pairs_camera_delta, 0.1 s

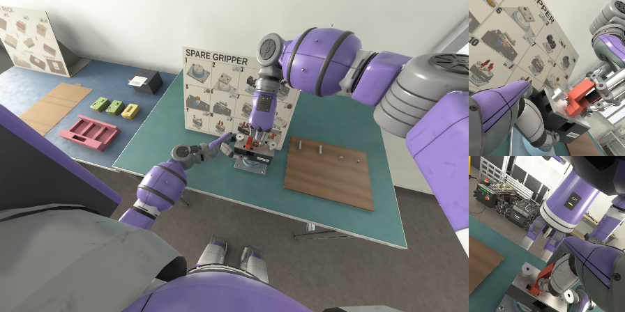R 85 -52 487, 2 55 83, -28 80 -52, 6, tips 16 32 123, 15 63 126, 7 44 66, -10 42 58. L 48 -23 565, 94 34 3, -29 84 -46, 50, tips 16 -14 124, 22 -79 126, 4 -79 125, -12 -79 121. Base. Head 15 61. Camera 1403, 0 -48 -87

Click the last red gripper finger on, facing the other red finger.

R: position x=+1 y=+4 z=+7 rotation rx=-0.1 ry=+0.1 rz=+0.1 grip=-6 thumb thumb_x=+0 thumb_y=+7 thumb_z=-1 index index_x=+2 index_y=-14 index_z=-4 middle middle_x=+0 middle_y=+1 middle_z=-2 ring ring_x=+0 ring_y=+1 ring_z=-2 | L: position x=+0 y=+1 z=+1 rotation rx=-0.2 ry=-0.1 rz=+0.2 grip=-15 thumb thumb_x=+0 thumb_y=-37 thumb_z=-10 index index_x=-1 index_y=+21 index_z=-4 middle middle_x=-1 middle_y=+11 middle_z=-2 ring ring_x=+0 ring_y=+5 ring_z=+0 | base forward=+0 left=+0 turn_left=+0.0
